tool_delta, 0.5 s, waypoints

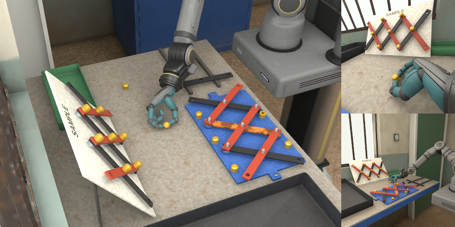R 2 827 877, 30 61 -73, -93 0 -38, 5, tips 15 26 90, 15 50 92, 5 38 53. Base. Camera 830, 1 66 75, 100 -2 0

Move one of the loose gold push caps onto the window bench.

R500500500500500500507t499494500i499506500m500500501 B501499500
